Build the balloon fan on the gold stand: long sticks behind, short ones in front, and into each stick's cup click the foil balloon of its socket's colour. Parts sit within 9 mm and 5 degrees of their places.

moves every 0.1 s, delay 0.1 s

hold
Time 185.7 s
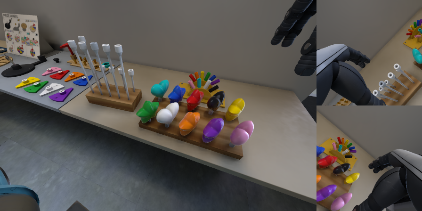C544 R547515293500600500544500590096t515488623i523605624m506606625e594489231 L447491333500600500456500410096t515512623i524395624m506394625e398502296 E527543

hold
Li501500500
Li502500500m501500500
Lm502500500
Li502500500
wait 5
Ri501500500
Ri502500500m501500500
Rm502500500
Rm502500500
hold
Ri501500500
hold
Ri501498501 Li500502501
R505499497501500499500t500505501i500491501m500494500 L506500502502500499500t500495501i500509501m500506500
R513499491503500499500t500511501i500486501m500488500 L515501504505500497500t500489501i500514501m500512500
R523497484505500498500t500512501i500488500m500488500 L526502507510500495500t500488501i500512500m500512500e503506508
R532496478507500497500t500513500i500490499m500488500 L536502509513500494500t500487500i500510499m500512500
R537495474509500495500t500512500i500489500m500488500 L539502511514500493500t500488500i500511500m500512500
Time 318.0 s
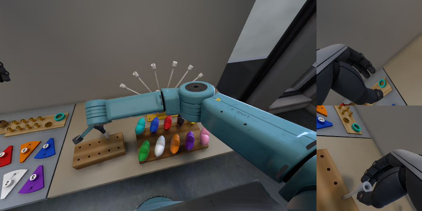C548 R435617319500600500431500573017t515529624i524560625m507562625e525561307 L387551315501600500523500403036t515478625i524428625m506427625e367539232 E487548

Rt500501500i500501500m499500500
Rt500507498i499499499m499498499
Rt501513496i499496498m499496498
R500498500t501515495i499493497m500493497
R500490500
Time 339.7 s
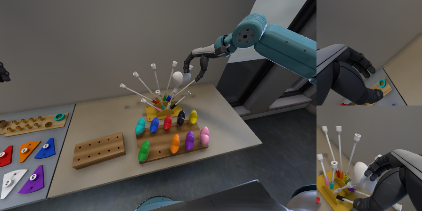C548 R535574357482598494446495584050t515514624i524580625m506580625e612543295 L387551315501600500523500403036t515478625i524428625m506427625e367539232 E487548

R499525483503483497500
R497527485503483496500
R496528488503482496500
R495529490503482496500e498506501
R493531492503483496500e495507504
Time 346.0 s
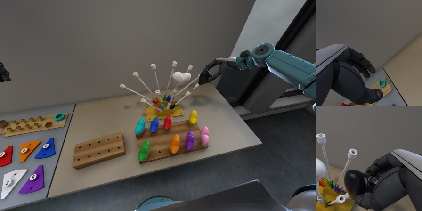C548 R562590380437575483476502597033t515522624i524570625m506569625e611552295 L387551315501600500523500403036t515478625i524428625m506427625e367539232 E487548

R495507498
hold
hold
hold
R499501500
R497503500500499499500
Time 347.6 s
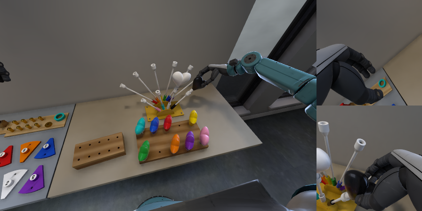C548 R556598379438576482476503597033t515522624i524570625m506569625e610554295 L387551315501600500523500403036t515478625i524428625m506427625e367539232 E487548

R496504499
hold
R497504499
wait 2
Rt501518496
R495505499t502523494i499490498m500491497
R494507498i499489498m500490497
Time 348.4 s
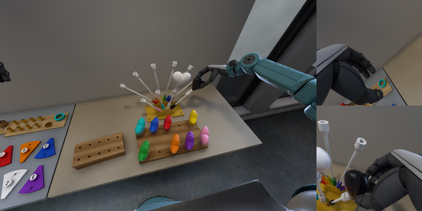C548 R555599379437576483477503597033t515522624i524570625m506569625e610555295 L387551315501600500523500403036t515478625i524428625m506427625e367539233 E487548

R493509498
R492511497
R490512497
R489513496
hold
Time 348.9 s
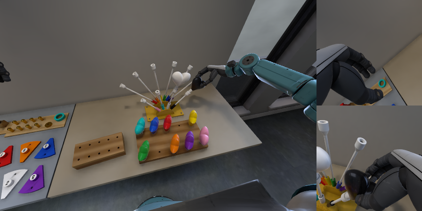C548 R554599380437576484477502597033t515522624i524570625m506569625e609555296 L386551315500600501523500403036t515478625i524428625m506427625e367539233 E487548

hold
R494508498
R498503499t501517496i499491498m500492498
R498502499t500506499i500497499m500497499
Rt500499500i500501500m500501500
Rt500499500i500502500
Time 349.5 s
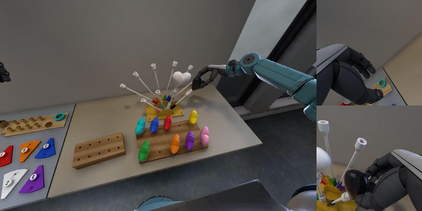C548 R555599379437576483476503597033t515521624i524570625m506569625e610555295 L387551315501600500523500403036t515478625i524428625m506427625e367539232 E487548

Rt500499500i500502500m500502500
Rt500498500i500502500m500502500
R500500500t500495500i500506500m500507500
Rt500493500i500508500m500508500
Rt500496500i500506500m500506500
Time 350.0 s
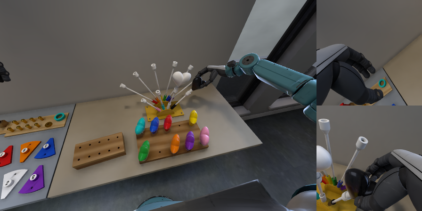C548 R555599379438576482476503597041t515518624i524574625m506573625e610555295 L387551315501600500523500403036t515478625i524428625m506427625e367539232 E487548

Rt500499500i500502500
R501499500
R507492501
R513483503
R517476502501499500500
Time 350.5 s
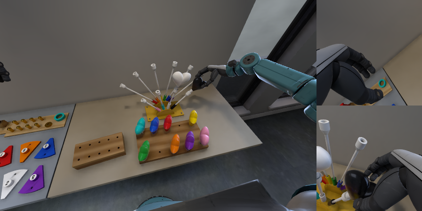C548 R556598379438576482476503597050t515514624i524579625m507579625e610555295 L387551315501600500523500403036t515478625i524428625m506427625e367539232 E487548

R516471499502498499500t500503500i500498500m500498500
R508470490504496497500t500506500i499497500
R497471480506493496500t500502500i500498500
R485478468507489494500t500506499i499497499m500497499e517485483
R476484461507487493500t500499500i500499500m500499500
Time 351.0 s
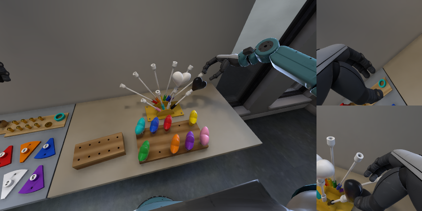C548 R561584375441579483470498595044t515518624i524577625m506577625e615549291 L387551315501600500523500403036t515478625i524428625m506427625e367539232 E487548

R469494458507487493500i500501500
R464503458507486494500
R461509460507486494500i500501500
R460511462507486493500
R459513464506486493500
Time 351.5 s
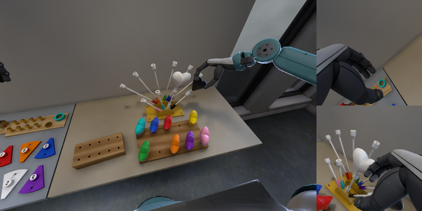C548 R545582354457588483447491585044t515517624i524577625m506577625e621545284 L387551315501600500523500403036t515478625i524428625m506427625e367539232 E487548

R458514465506486494500
R457516466506486494500
R458516466506486493500e487505517
R458516466506486493500
R458516466506486493500
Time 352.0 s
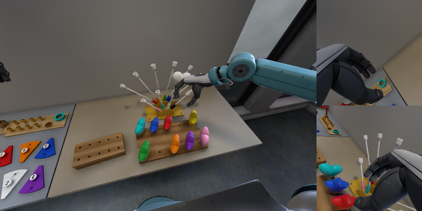C548 R523590335473595485426490567044t515517624i524577625m506577625e616548290 L387551315500600500523500403036t515478625i524428625m506427625e367539232 E487548

R458517466506486493500
R458517466506486494500
R458517465506486494500
R459518466506487493500
R460520467506487493500e454513523
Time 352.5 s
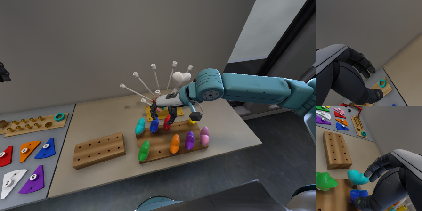C548 R501599316489599491411494544044t515517624i524577625m506577625e601555303 L387551315500600500523500403036t515478625i524428625m506427625e367539232 E487548

R462522469506488494500e454513519
R470525475505490496500
R480528482503493497500
R490525491
R497519497501499500500
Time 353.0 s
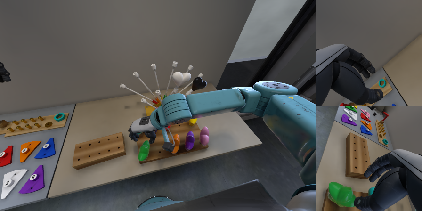C548 R484612302500600499403500525044t515517624i524577625m506577625e579564311 L387552315501600500523500403036t515478625i524428625m506427625e367539232 E487548

R500511500
hold
hold
hold
R500508500
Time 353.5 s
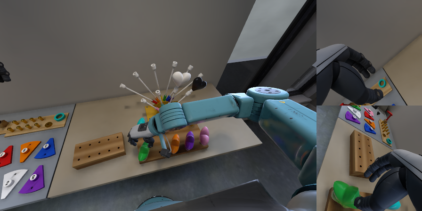C548 R483617301500600500403500525044t515517624i524577625m506577625e578567310 L387551315501600500523500403036t515478625i524428625m506427625e367539232 E487548

R501517500500501500500
R501522499
R500524499
R500521500
R500516500
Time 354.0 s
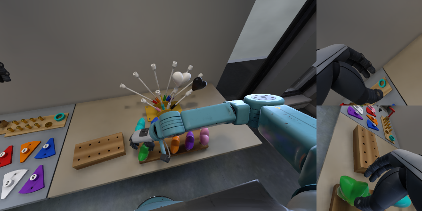C548 R483627301500600500403500525044t515517624i524577625m506577625e579572308 L387551315501600500523500403036t515478625i524428625m506427625e367539232 E487548

R500509500
hold
hold
Rt500503500i500497500m500497500
Rt500505500i500495500m500495500
hold
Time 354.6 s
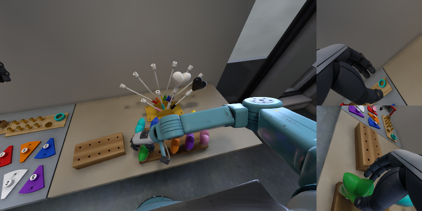C548 R483630301500600500403500525042t515518624i524576625m506575625e579574306 L387551315501600500523500403036t515478625i524428625m506427625e367539232 E487548

Rt500504500i500495500m500495500
Rt500504500i500495500m500495500
Rt500504500i500495500m500495500
Rt500499500i500495500m500500501
Rt500504499i500499499m500499499
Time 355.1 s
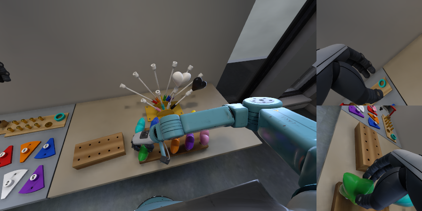C548 R483630301500600500403500525032t515522625i524569626m506569626e579574306 L387551315501600500523500403036t515478625i524428625m506427625e367539232 E487548

Rt501511498i499497499m500496498
Rt501518496i499495498m500493497
R500499500i499493499
R500490500i499492498m500492497
R500479500e500487507
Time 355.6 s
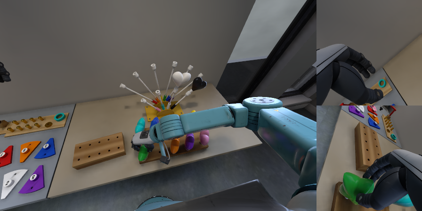C548 R483630301500600500403500525029t515525624i524569625m507569625e579574306 L387551315501600500523500403036t515478625i524428625m506427625e367539232 E487548

R502470503499502500500
R504464509499504500500m499492498
R508461518499506501500
R512460525499509501500
R515461531498511501500
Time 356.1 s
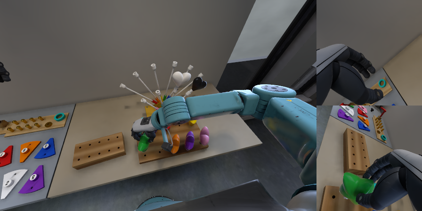C548 R486612307499600499405499532029t515524624i523569625m506569625e581565310 L387551315501600501523500403036t515478625i524428625m506427625e367539232 E487548

R515462533498512501500
R515463535498513502500
R516464535499513502500e514477499
R517464535499513501500
R517464535498513501500
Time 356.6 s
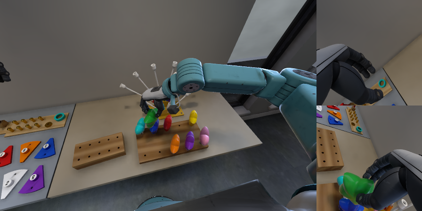C548 R494591325495600497415498553029t515524624i523569625m506569625e589553310 L387551315501600500523500403036t515478625i524428625m506427625e367539232 E487548

R516464535498513502500
R516464535498513502500
R516464535499513501500
R516464535499513501500
R516465535499513502500
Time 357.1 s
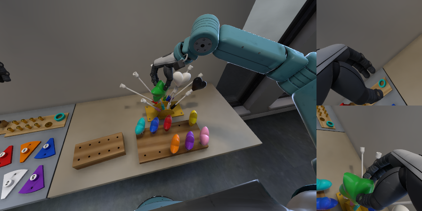C548 R503572344491599495431498572029t515524624i523569625m506568625e592543310 L387551315501600500523500403036t515478625i524428625m506427625e367539232 E487548

R517465535498513502500
R518467536498513501500
R518468537499513501500e494481502
R519471539499513501500
R521474540499513501500
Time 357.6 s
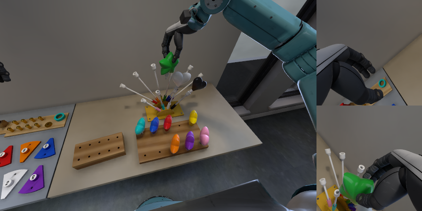C548 R512553363487599494450499587029t515524624i523569625m506568625e590534311 L387551315501600500523500403036t515478625i524428625m506427625e367539232 E487548

R522477541500513501500
R522479541500512501500
R520484537500511501500
R516491532500510500500
R510502524500508500500
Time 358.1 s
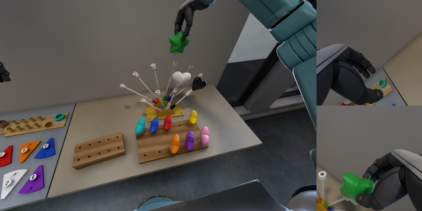C548 R523543384483598495470500596029t515524624i523569625m506568625e582527313 L387551315500600501523500403036t515478625i524428625m506427625e367539232 E487548

R505510515500505500500
R501515507500503500500
R499515502
R499510500
R499503500501500500500
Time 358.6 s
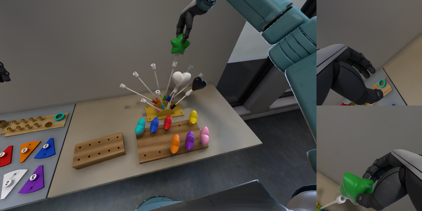C548 R525548390483598495477501597029t515524624i523569625m506568625e579528314 L387551315501600500523500403036t515478625i524428625m506427625e367539232 E487548

hold
hold
R500501499
R500503499
R501504498501500500500
R501505498
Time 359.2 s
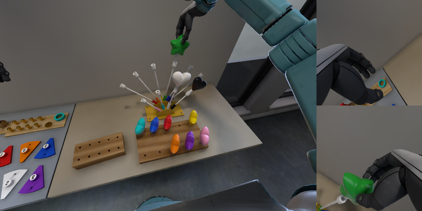C548 R524549390483598496477500597029t515524624i523569625m506568625e579529314 L387551315501600500523500403036t515478625i524428625m506427625e367539232 E487548

R500506499
R499506499
R499505500
R499505500
R499506500
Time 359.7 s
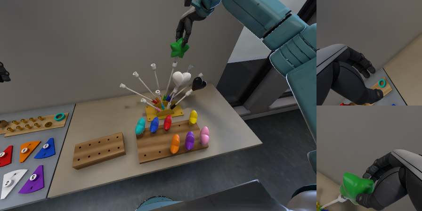C548 R524552389483598497477499597029t515524624i523569625m506568625e581531314 L387551315501600500523500403036t515478625i524428625m506427625e367539232 E487548

R499506500
R499506500
R499506500
R499505500e503500498
R499507499
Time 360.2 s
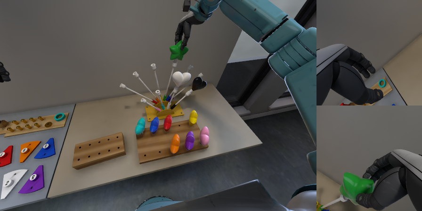C548 R524555389483598497477499597029t515524624i523569625m506568625e582533314 L387551315501600500523500403036t515478625i524428625m506427625e367539232 E487548

R499509500500500500500
R499510500
hold
hold
hold
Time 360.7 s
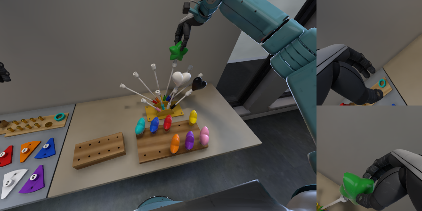C548 R523555389482598498477498597029t515524624i523568625m506568625e583533314 L387551315501600501523500403036t515478625i524428625m506427625e367539233 E487548

R500505501
R500502501t501512497i500495499m500495498
Rt500504500i500498500m500498500
R500502500t500499500i500501500m500501500
Rt500498500m500501500
Rt500498500i500502500m500502500
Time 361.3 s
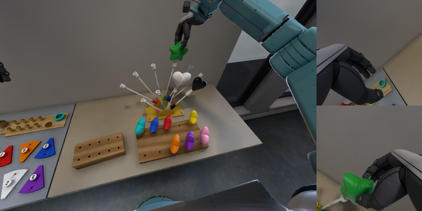C548 R524555389482598498477498597031t515523624i524569625m506569625e582532314 L387551315501600500523500403036t515478625i524428625m506427625e367539232 E487548

Rt500498500i500503500m500503500
Rt500495500i500506500m500507500
Rt500494500i500507500m500507500
Ri500505500
hold
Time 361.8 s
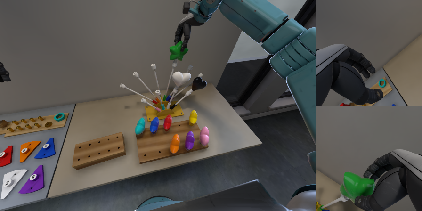C548 R524556389483598497477499597042t515518624i524575625m506576625e582533314 L387551315501600500523500403036t515478625i524428625m506427625e367539232 E487548

hold
hold
R500498500
R502490500
R503481501
R503474500500499500500
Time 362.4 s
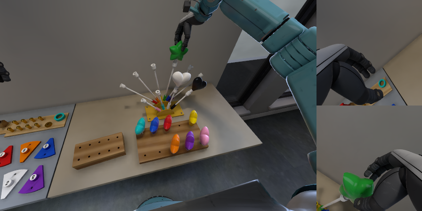C548 R524554389483598497477499597047t515515624i524578625m506578625e582532314 L387551315501600500523500403036t515478625i524428625m506427625e367539232 E487548

R501472497500497500500t501501500i500499500m500499500
R495476491501494499500
R488483484503492499500
R483495475503488498500t500501500
R480507468502485498500
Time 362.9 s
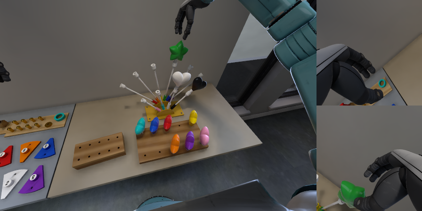C548 R522541385484599498469497595046t515516624i524577625m506577625e581526314 L387551315501600500523500403036t515478625i524428625m506427625e367539232 E487548

R479519466502483498500e515512496
R480528466502483498500e515514496
R482536468501483498500e514518496
R484540471501483498500
R484542473501484498500
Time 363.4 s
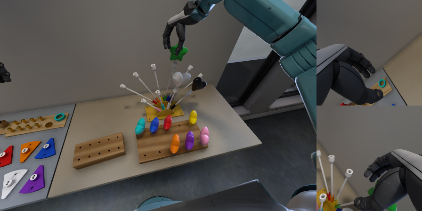C548 R512553368489599498442495582045t515517624i524577625m506577625e588533312 L386552315501600500523500403036t515478625i524428625m506427625e367539232 E487548

R485542474501484498500
R485543475501484497500
R485544476501484497500
R485544476501484498500
R486543475501484498500
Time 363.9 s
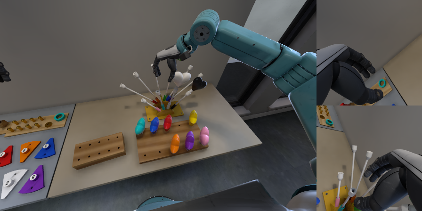C548 R504575354494600498421496561045t515517624i524577625m506577625e590545311 L387551315501600500523500403036t515478625i524428625m506427625e367539232 E487548

R486543475501485498500e497517499
R486544476501485498500e495516499
R487544478501485498500
R488544480501487498500
R491541485500491498500
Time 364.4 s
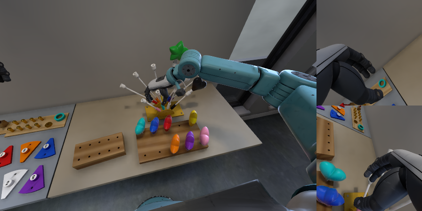C548 R497599341498600500406499535045t515517624i524577625m506577625e588555310 L387552315501600500523500403036t515478625i524428625m506427625e367539232 E487548

R494535490500494499500
R498527496
R500519498500499500500
R500509500
hold
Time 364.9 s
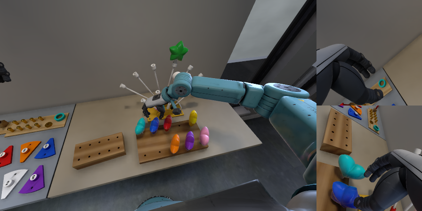C548 R494616336500600500403500526045t515517624i524577625m506577625e586563309 L387552315501600500523500403036t515478625i524428625m506427625e367539232 E487548

R500500500
R500500500
R500502500
R500509500
R499517500
R499522499
